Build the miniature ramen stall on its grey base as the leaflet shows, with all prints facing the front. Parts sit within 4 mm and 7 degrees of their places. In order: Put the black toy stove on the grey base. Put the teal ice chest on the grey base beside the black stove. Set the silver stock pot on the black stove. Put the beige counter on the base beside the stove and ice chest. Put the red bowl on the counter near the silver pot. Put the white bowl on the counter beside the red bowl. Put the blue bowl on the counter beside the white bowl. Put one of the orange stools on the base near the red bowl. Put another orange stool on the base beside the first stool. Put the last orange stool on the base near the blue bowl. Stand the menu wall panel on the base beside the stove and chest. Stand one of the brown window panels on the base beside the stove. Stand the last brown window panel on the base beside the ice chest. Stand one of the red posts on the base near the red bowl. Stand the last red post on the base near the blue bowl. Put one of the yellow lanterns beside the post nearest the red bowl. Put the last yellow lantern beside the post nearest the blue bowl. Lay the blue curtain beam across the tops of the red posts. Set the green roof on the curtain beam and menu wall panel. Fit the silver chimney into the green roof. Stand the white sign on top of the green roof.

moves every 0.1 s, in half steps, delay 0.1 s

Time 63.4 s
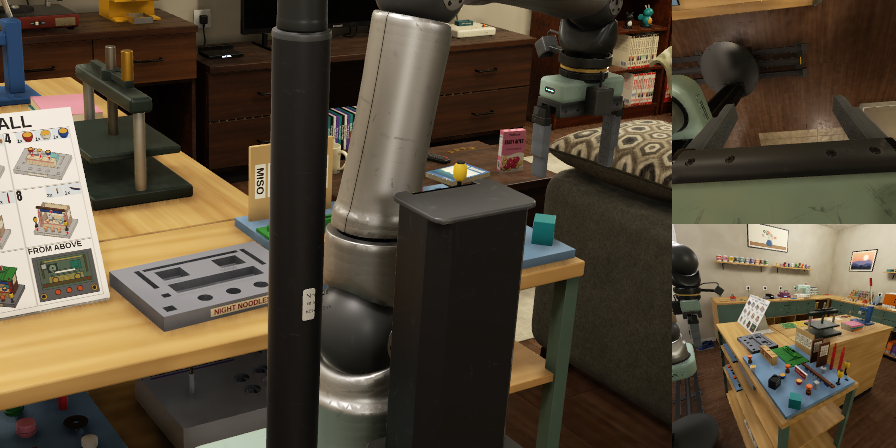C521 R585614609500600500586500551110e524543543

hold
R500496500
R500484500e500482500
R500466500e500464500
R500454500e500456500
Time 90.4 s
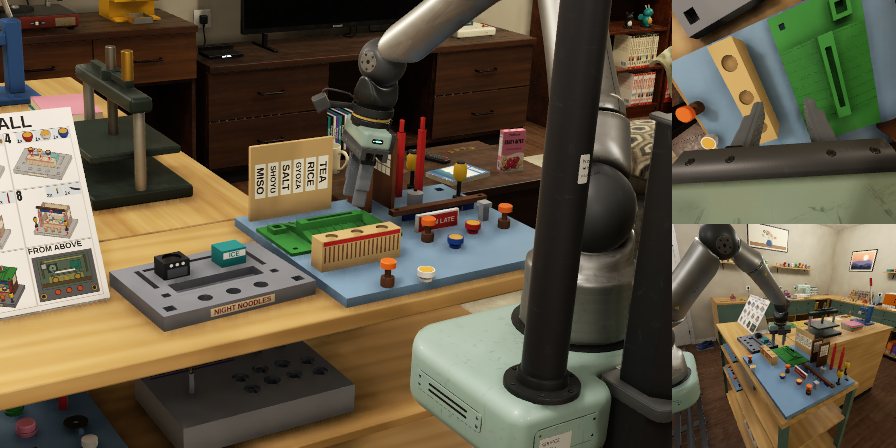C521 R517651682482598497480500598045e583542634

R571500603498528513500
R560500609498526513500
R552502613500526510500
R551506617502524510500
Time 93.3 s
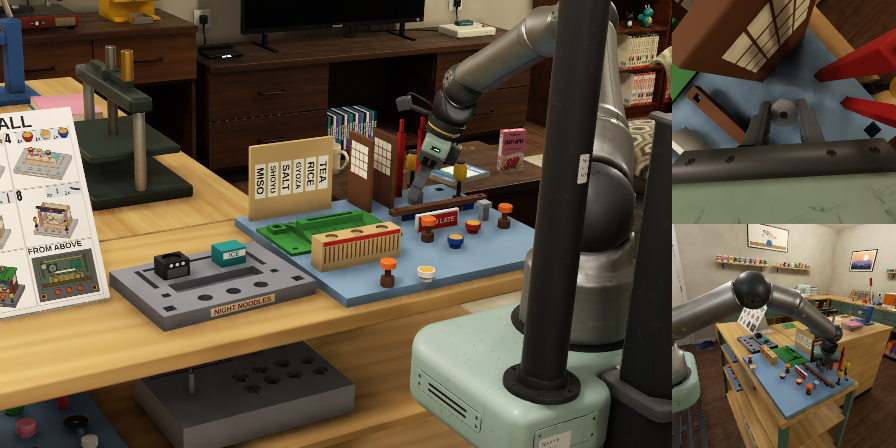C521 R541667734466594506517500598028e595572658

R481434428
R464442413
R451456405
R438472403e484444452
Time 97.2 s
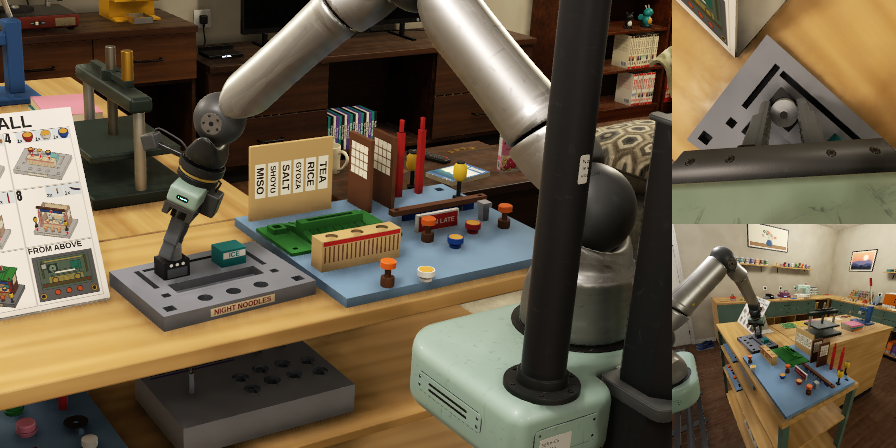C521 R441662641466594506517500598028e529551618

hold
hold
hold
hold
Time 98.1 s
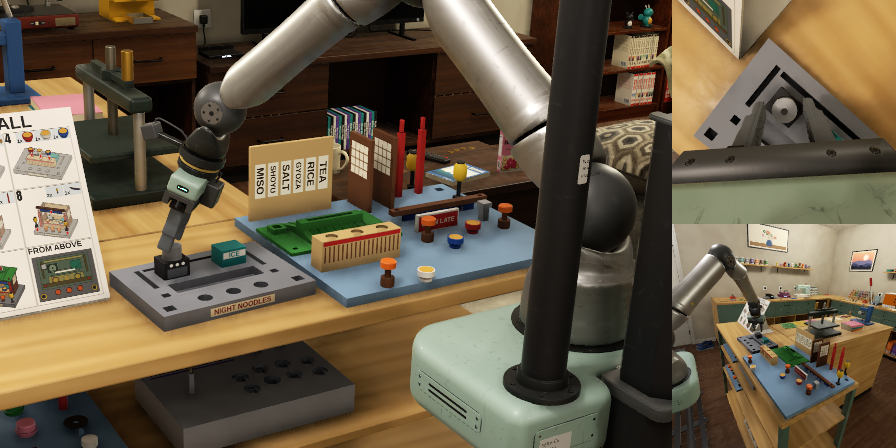C521 R442656641466594506517500598042e532547617

R552462517499490494500
R582472528498480490500
R604482535498474486500
R612488535499468484508
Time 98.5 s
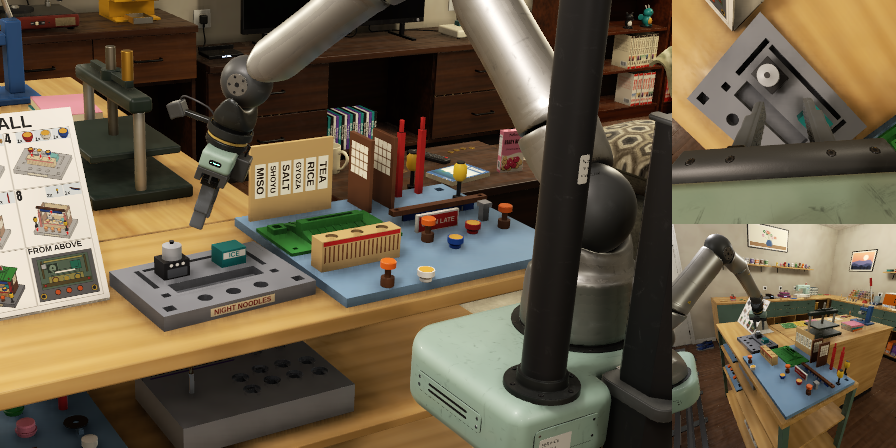C521 R458649646472596502504500600042e545541621

R614492537501462482500
R616494539500460480500
R616500539502462479500
R616502539505462481500
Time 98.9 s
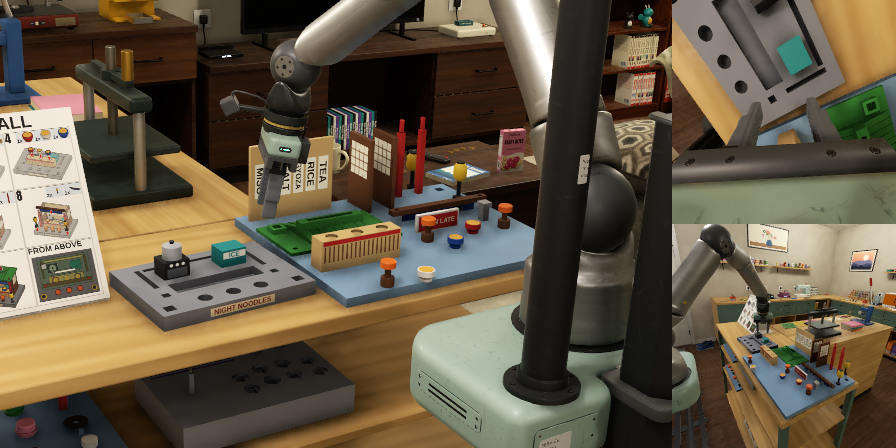C521 R480648653484599497479500598050e555539623

R617506541505464483500e550490508
R613512541505466485500
R602526537506474487500
R584536530504482489500
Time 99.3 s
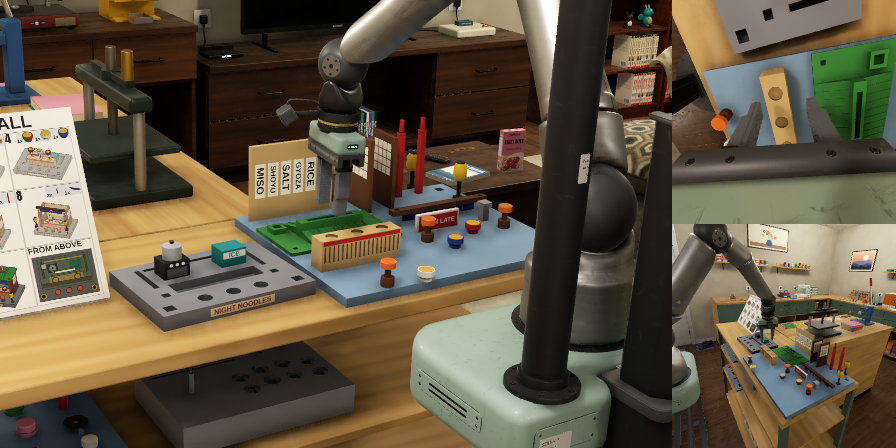C521 R508651663497600499453500588050e568536625

R556538519503490493500
R528536509
R509522503
R502508502500500500500
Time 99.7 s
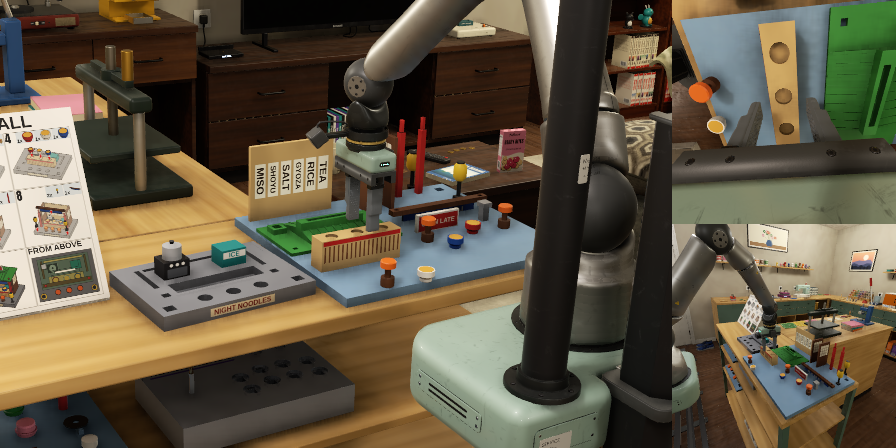C521 R516658666500600500449500586050e569537628

R500500500
hold
R498502500
R500516500
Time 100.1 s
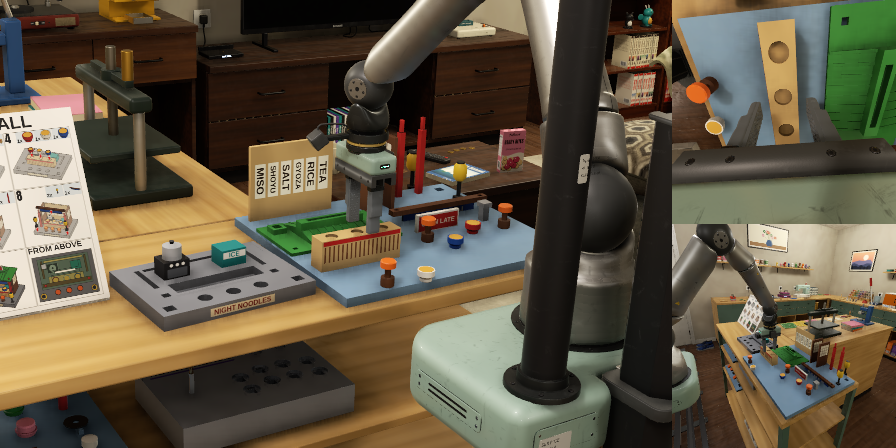C521 R516659666500600500449500586050e569538628

R500530500
R498538500
R500536500
R502524500
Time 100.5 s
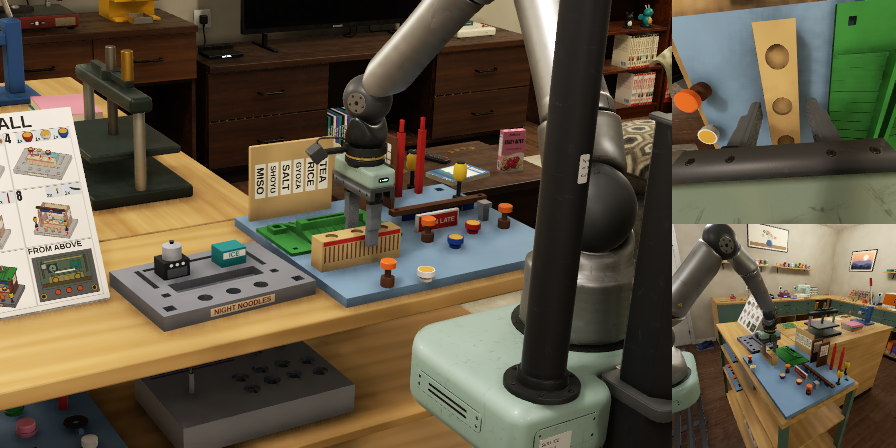C521 R516666666500600500449500586050e567541632

R500512500
hold
R500502500
R500500500500500500460
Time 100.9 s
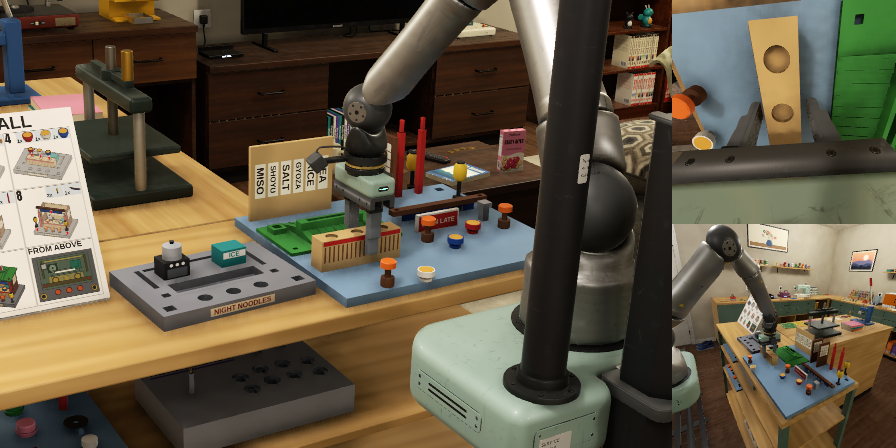C521 R516668666500600500449500586050e566542632

R500500500500500500460
R500500500500500500460
R500500500500500500490
R500500500500500500490
R500500500500500500490
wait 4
R495480497
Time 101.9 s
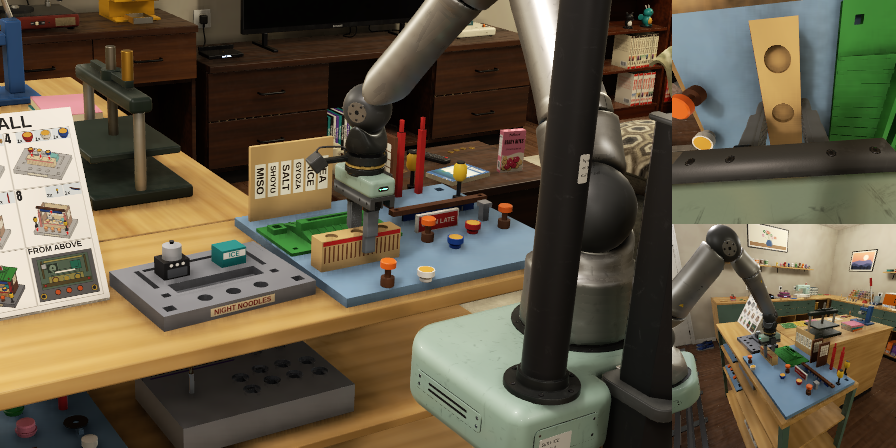C521 R516668666500600500448500586033e566542632

R486458492
R462448480
R435454467500498500500
R413466456498496502500
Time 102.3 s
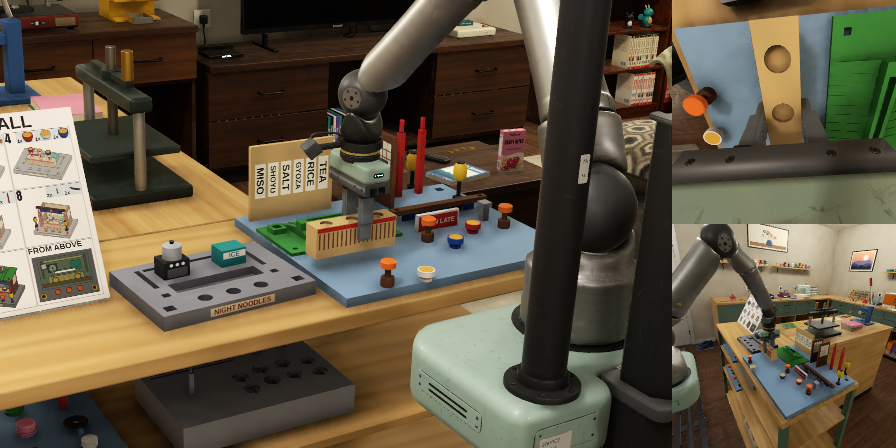C521 R512660663500600500449500586033e566539628

R400478450498496502500
R398492449498496502500
R395498447498496502500
R397502447498496502500
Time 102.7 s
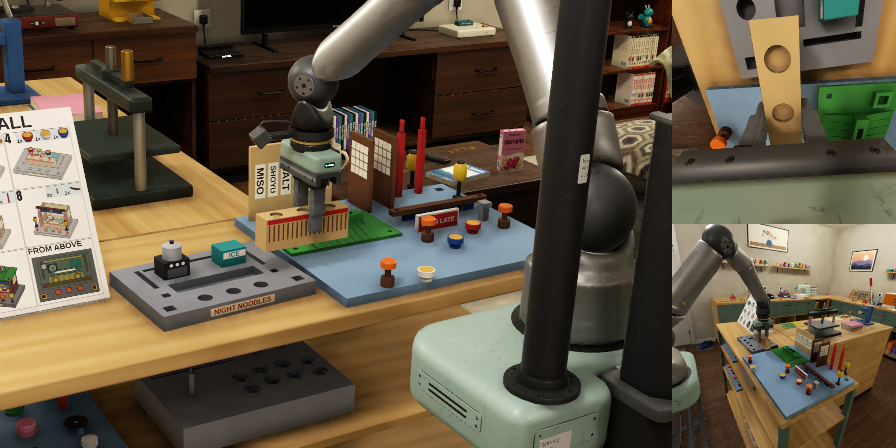C521 R488655652499600499446500584033e553541626

R398506449500496502500
R407514453500496502500
R422520459
R448528472500498502500
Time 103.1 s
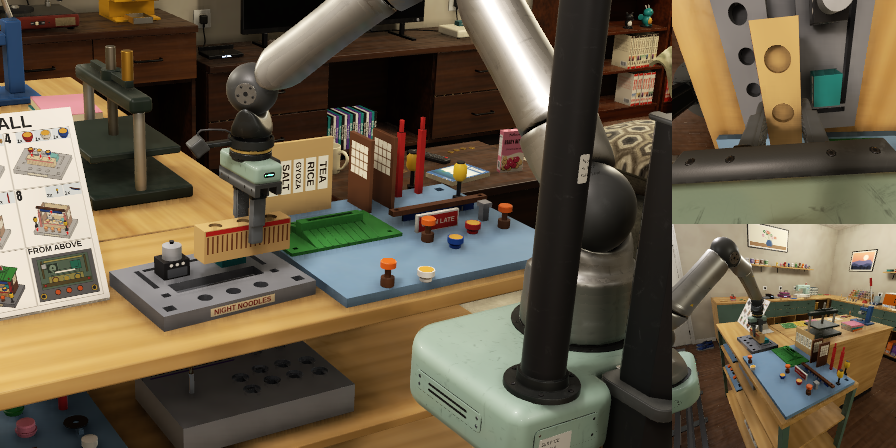C521 R467657641498600498443500582033e539548625

R471528487
R489518496
R498506498
hold
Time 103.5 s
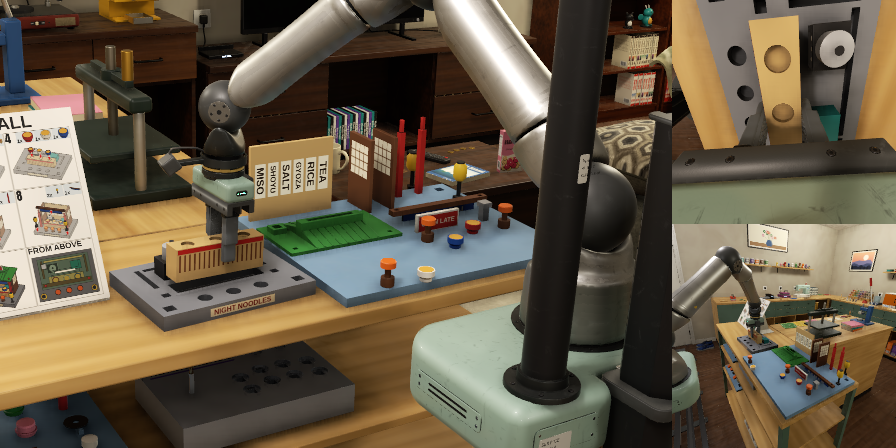C521 R461662638498600499443500582033e535551626

hold
hold
hold
R500506500
R500514502
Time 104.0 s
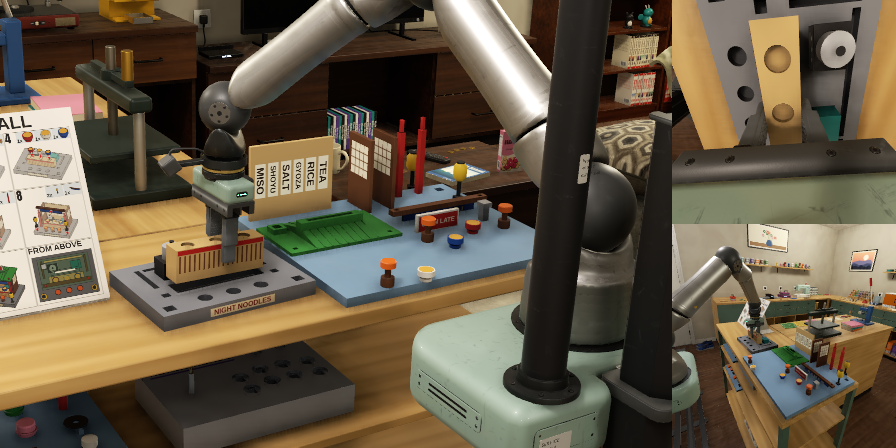C521 R461663638497600499443500582033e535551626

R500516502
R502512502
R504508501
R505504503
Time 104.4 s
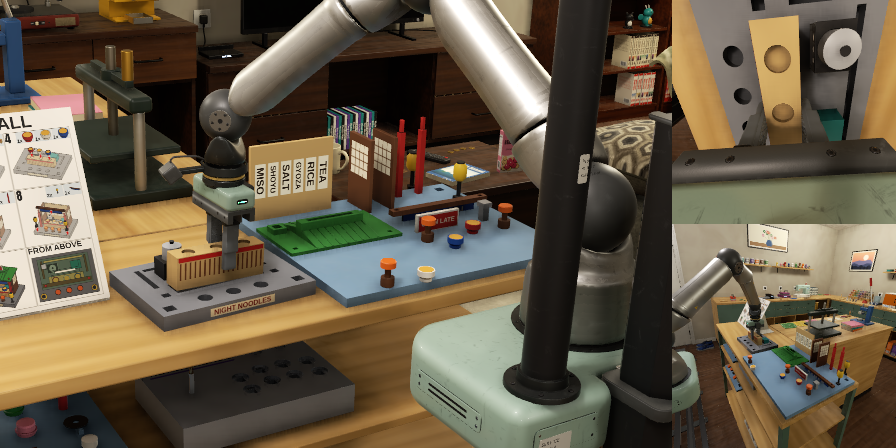C521 R462666638497600499443499582033e534552626

hold
R500502500502500498500
R500508500e492508503
R500512500501500496500e493510505
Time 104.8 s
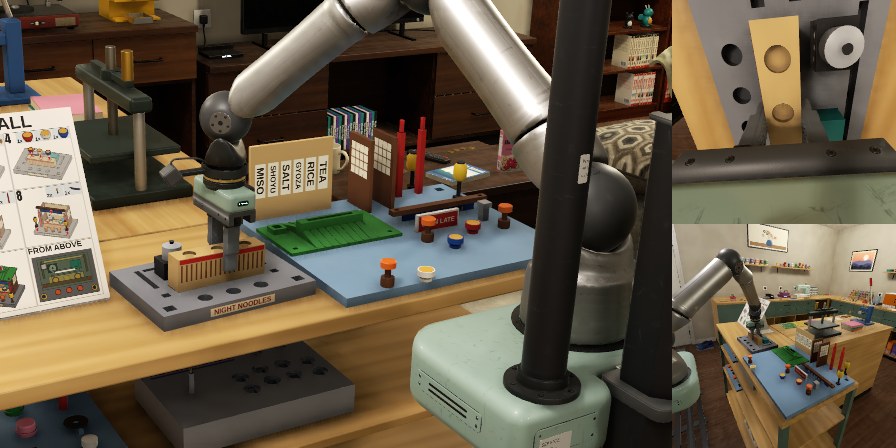C521 R462666638498600500443499582033e534553626

R498514500
R498516498
hold
R500504500
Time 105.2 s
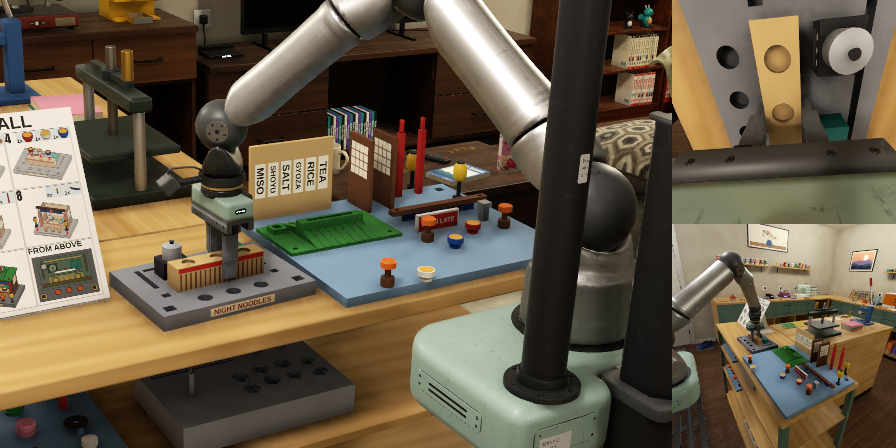C521 R461669638500600500443500582033e532555627

hold
hold
R500504500500500500512
hold
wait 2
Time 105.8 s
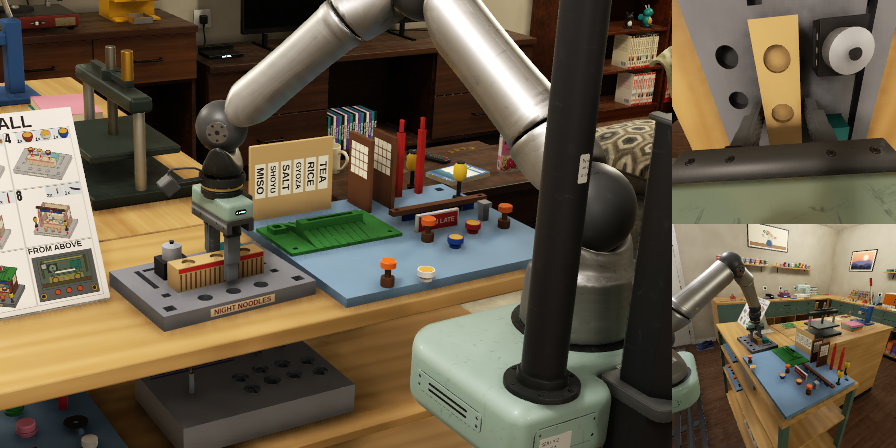C521 R461670638500600500443500582045e532555627

hold
hold
R500480500
R500458500
R504448501
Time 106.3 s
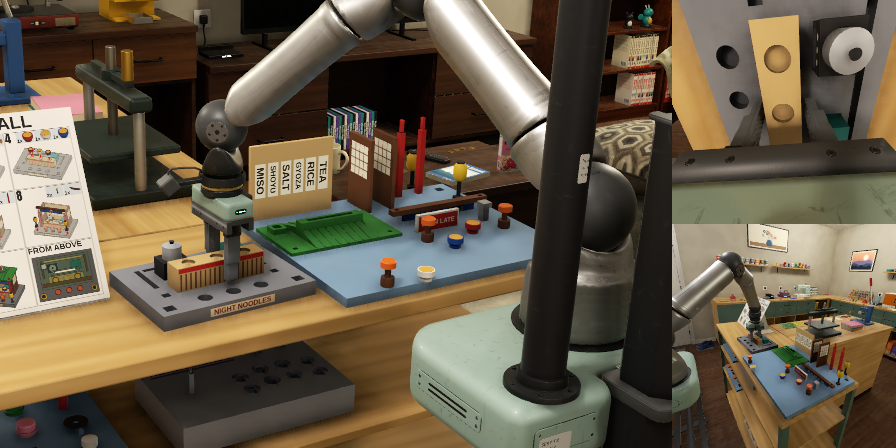C521 R461668638500600500443500582045e532554627

R512450508
R539460526500504500500
R568470543500510500500
R591480557500516500500
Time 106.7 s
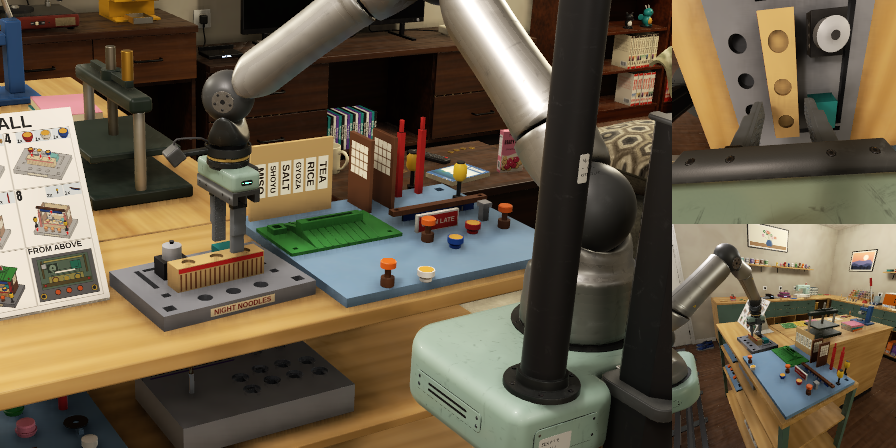C521 R468657642500600500445500583045e542546625

R602490563500520500500
R607496565500524500500
R609498566500526500500
R607500567500526498500
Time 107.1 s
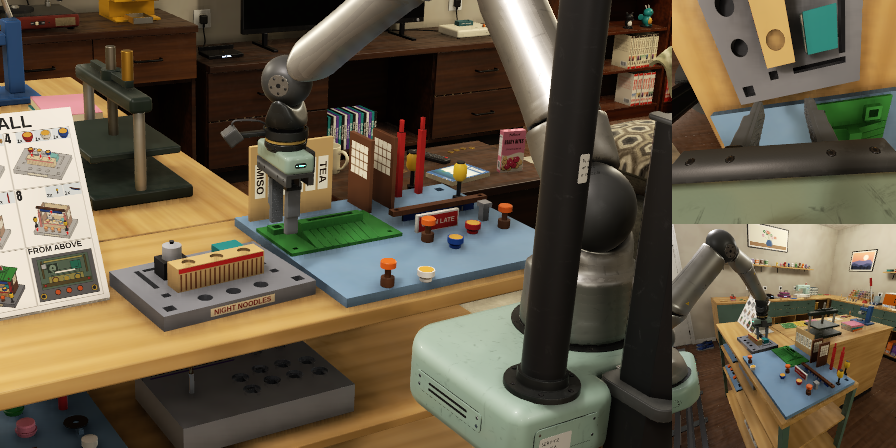C521 R490655656499600500459499591045e557539626

R607500567500528498500
R607500565500528500500
R609502566500530500500
R607502567500530498500
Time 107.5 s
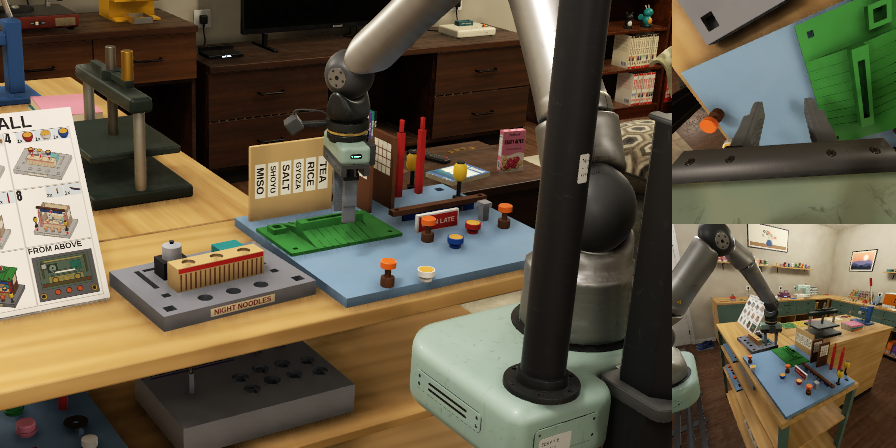C521 R511655668500600500476500597045e566537626

R607502567500528498500
R607502567500526500500
R607504567500526500500e550508518
R607510565500524500500e549514522
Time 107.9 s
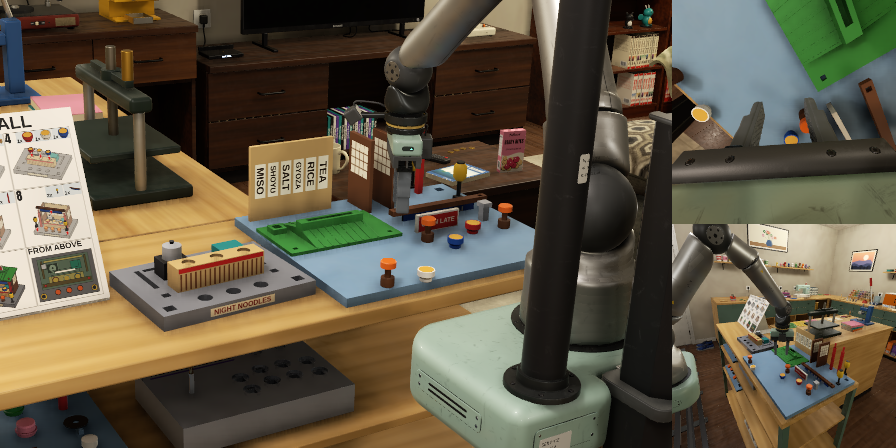C521 R535655683500600500498500600045e576537628

R605516565500522500500e543518525
R595528558500518498500e538526532
R582538551502512498500
R555542535502506500500
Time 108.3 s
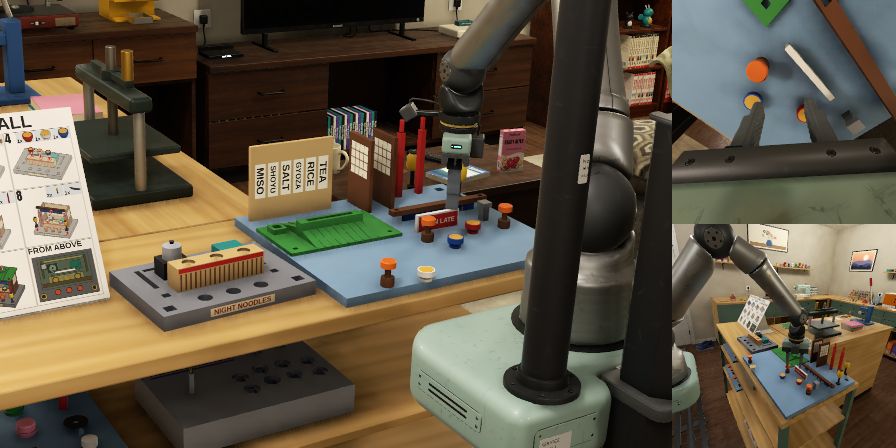C521 R560660698500600499516500599045e587543636

R527538518
R511524506
hold
hold
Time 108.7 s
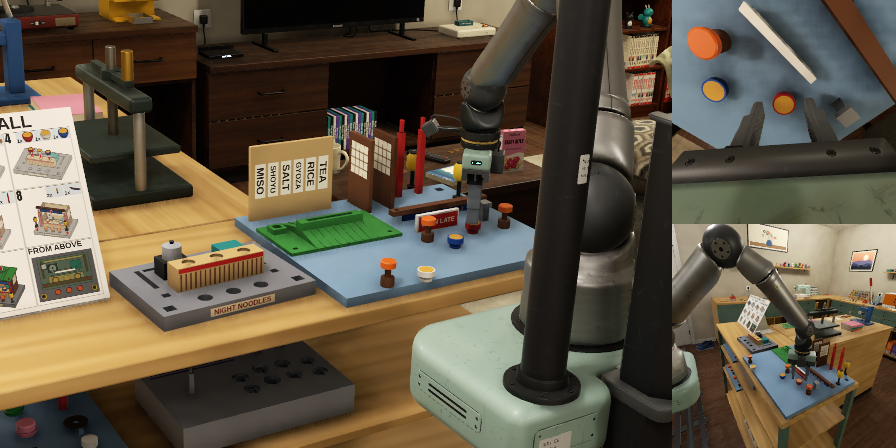C521 R566667702500600500517500598045e589546640

hold
R498514498
R498526498
R500524500
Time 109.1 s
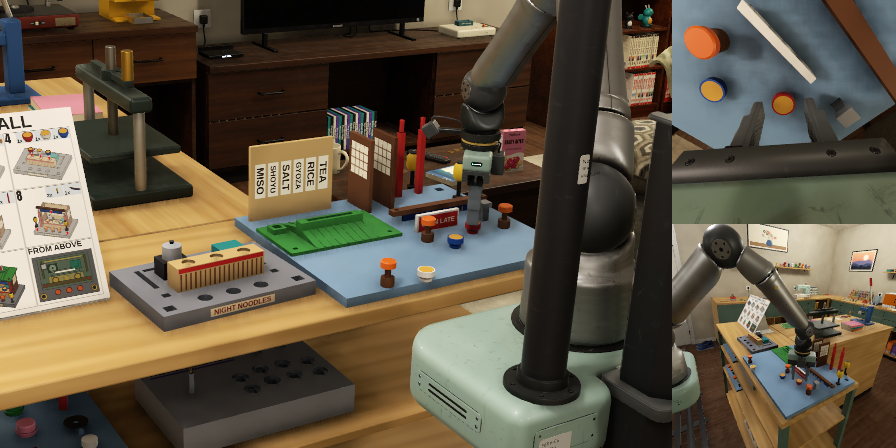C521 R566669702500600500517500598045e589548641

R500512500
R500504500
hold
R500500500500500500460
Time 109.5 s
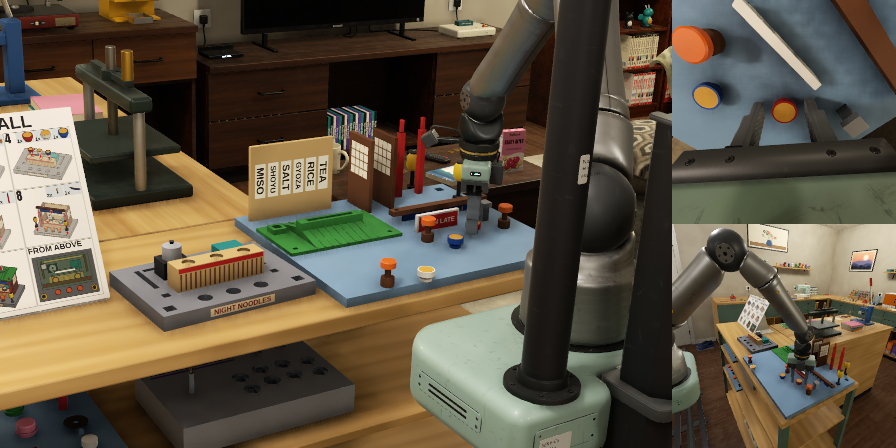C521 R566671702500600500517500598045e588548642

R500500500500500500460
R500500500500500500472
hold
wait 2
R496474499
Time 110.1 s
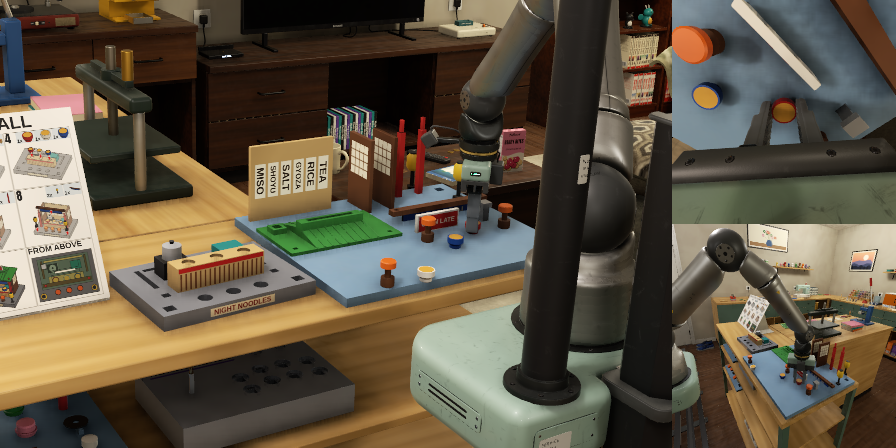C521 R566671702500600500517500598026e588548642

R489448494
R466432478
R436430460
R413442446
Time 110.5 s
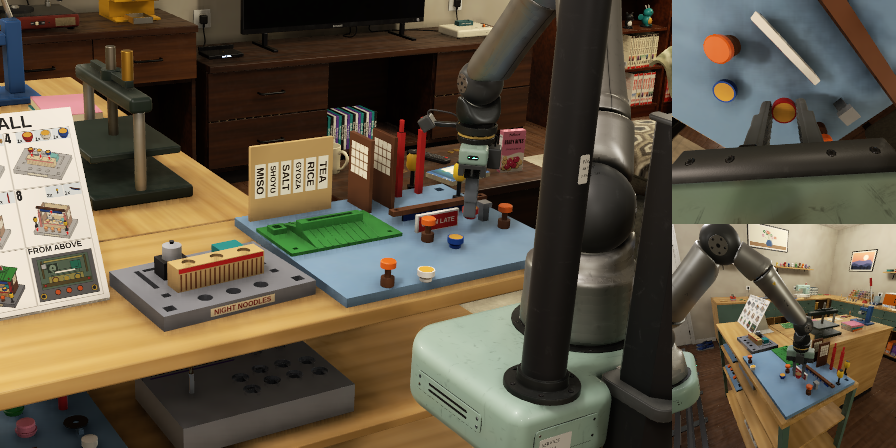C521 R560660699500600501517499598026e585541633

R402462438498500500500
R395478435
R393488435
R393494433
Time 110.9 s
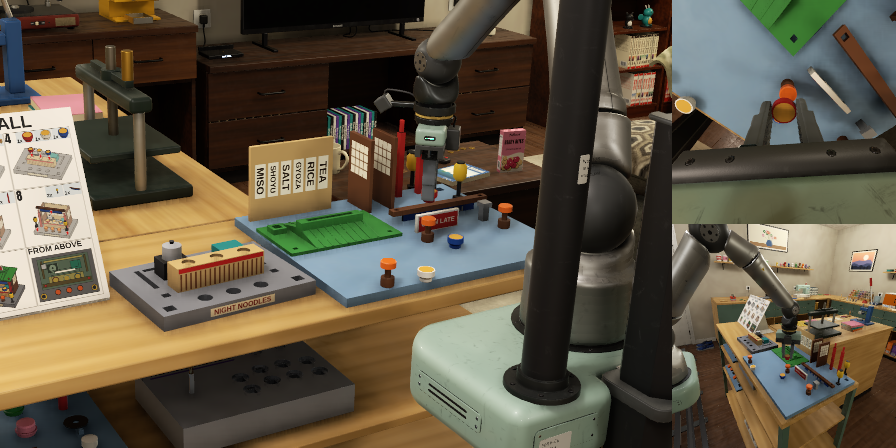C521 R538652685500600500517500598026e575536626

R393496433
R393498433
R393498433
R393498433
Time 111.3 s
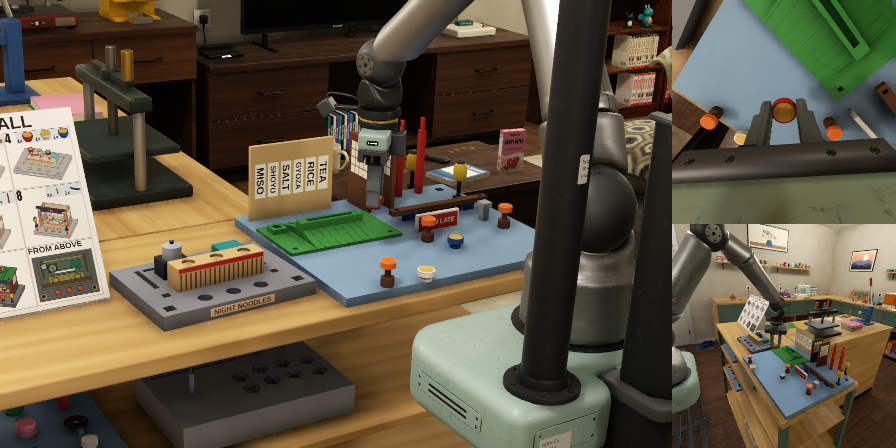C521 R515651670500600500517500598026e564535622

R393498433
R393498433
R393498433500500502500
R393498433
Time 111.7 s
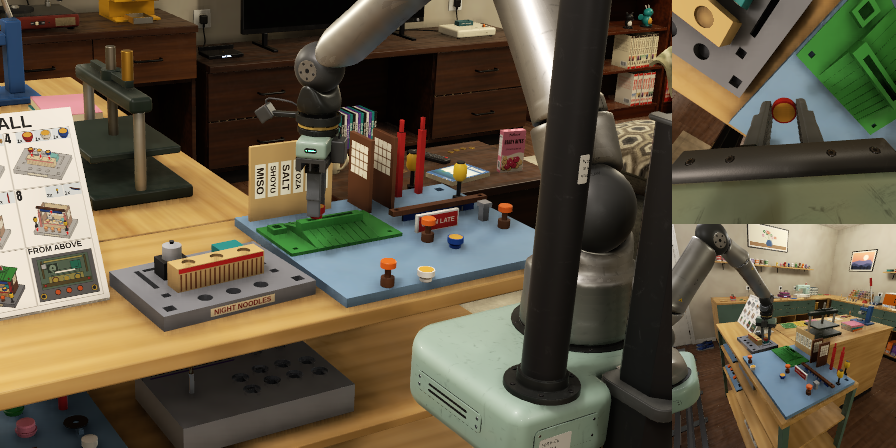C521 R494651657500600500517500598026e555537620

R393500433
R393502433e438528495
R395504435
R400510438
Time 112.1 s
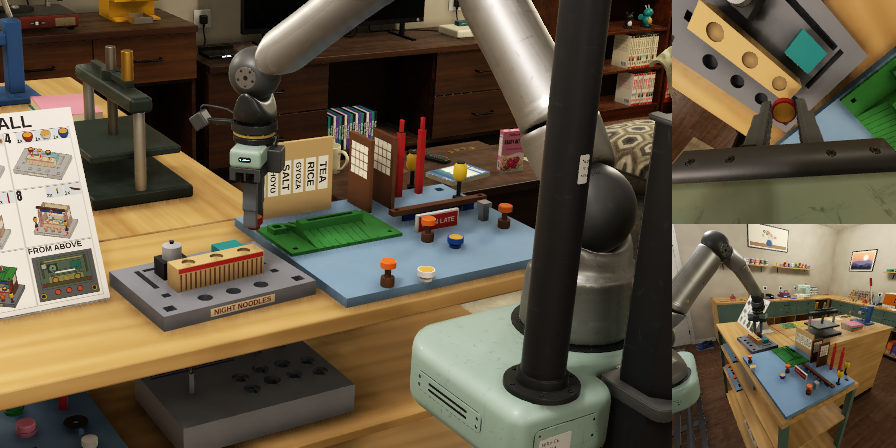C521 R467651641500600500518500598026e538544617

R411518444
R439526462
R466528478
R486518492
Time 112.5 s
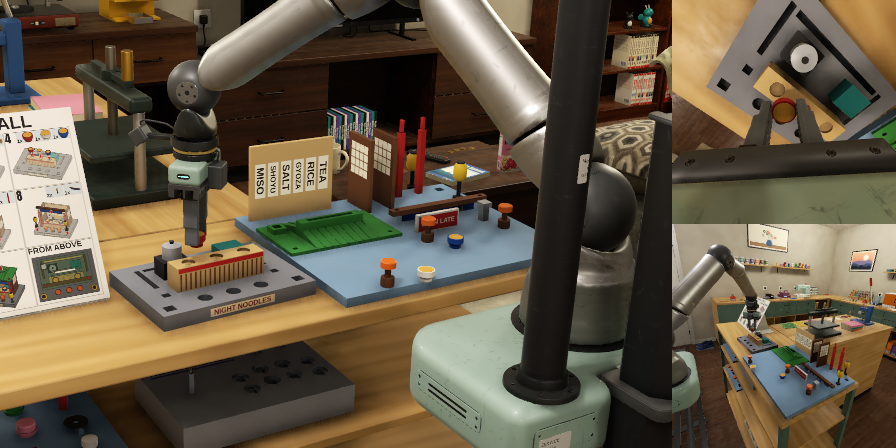C521 R450655630500600500517500598026e526551615

hold
R500500500
hold
R500502500
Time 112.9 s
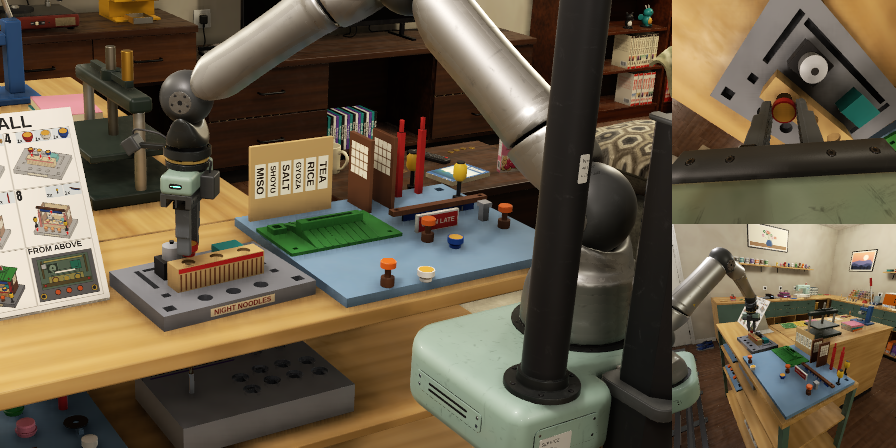C521 R449657630499600500518500598026e526551616

R500508500
R498514500
R498514500
R500512500
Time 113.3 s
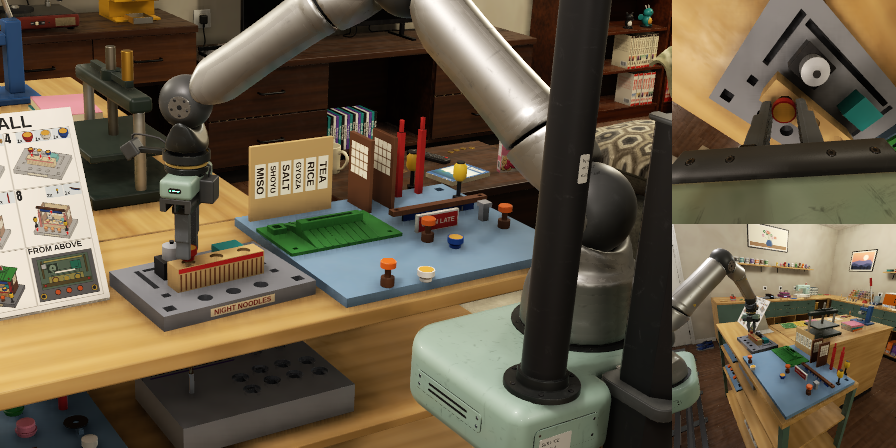C521 R449659630499600500518500598026e525552616

R502512500
R500514500
hold
R500502500
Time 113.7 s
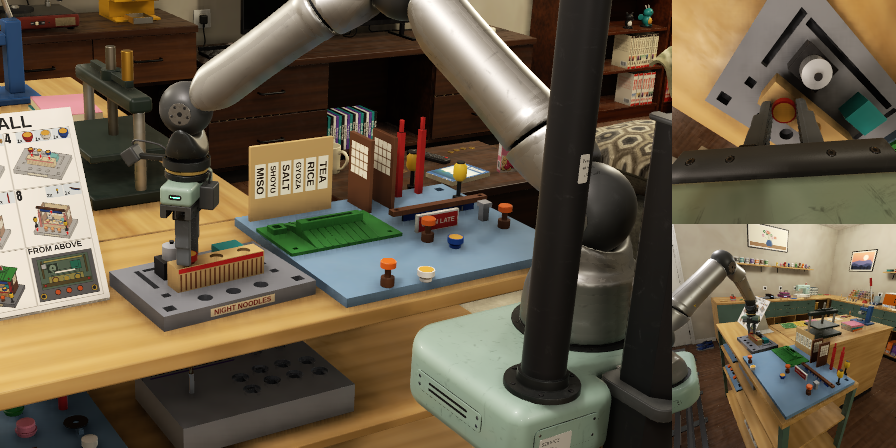C521 R449661630500600500517500598026e524553616

hold
hold
R500502500500500500514
hold
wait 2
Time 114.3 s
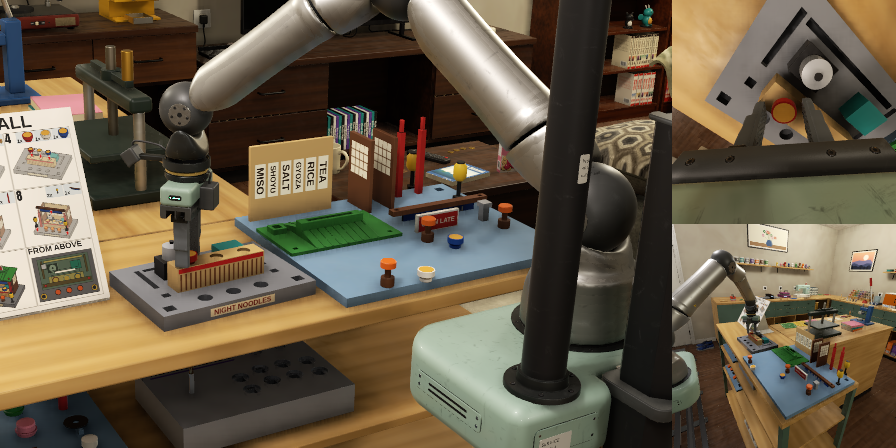C521 R449661630500600500517500598040e524553616

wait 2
R500478500
R509460503
R538460508
R571470514
